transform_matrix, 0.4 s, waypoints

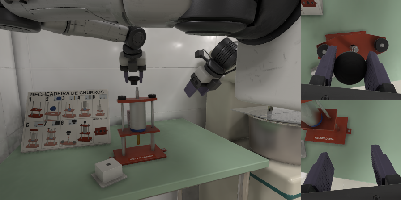R 399 24 1106, 68 18 -71, 26 -97 0, 60. L 531 227 1156, 53 -14 -84, -26 -97 -1, 45. Base. Camera -161 387 1174, 94 -31 -15, -32 -95 -1
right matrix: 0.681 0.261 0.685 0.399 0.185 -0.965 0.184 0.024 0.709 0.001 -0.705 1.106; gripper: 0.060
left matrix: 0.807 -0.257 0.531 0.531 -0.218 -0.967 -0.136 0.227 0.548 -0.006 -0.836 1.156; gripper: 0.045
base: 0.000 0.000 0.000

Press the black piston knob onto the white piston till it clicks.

right matrix: 0.680 0.261 0.685 0.399 0.184 -0.965 0.184 0.024 0.709 0.001 -0.705 1.106
left matrix: 0.809 -0.248 0.533 0.524 -0.211 -0.969 -0.131 0.218 0.549 -0.006 -0.836 1.151; gripper: 0.032
